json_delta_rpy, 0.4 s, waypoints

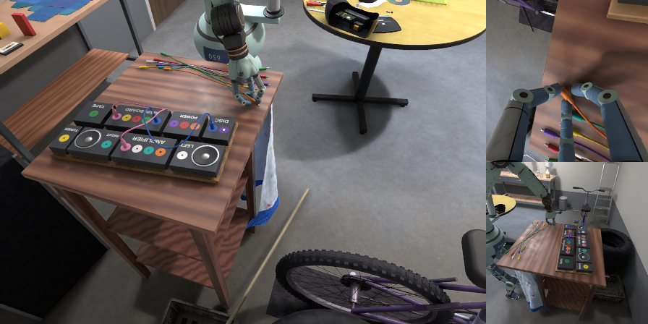R 434 258 889, 8 27 -96, -28 -92 -28, 18, tips 0 -18 146, 14 8 146, -14 8 147. Base. Camera 1146 456 1478, -60 -21 -77, -27 96 -5

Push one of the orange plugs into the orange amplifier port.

{"arm": {"position": {"x": 2.2, "y": 4.3, "z": -1.7}, "rotation": {"roll": -0.1, "pitch": -0.1, "yaw": -0.5}, "grip": 0.09, "thumb": {"thumb_x": 0.0, "thumb_y": -1.2, "thumb_z": 0.7}, "index": {"index_x": -4.2, "index_y": -2.7, "index_z": 0.0}, "middle": {"middle_x": 1.6, "middle_y": -0.3, "middle_z": 0.1}}, "base": {"forward": -0.1, "left": 0.2, "turn_left": 0.0}}
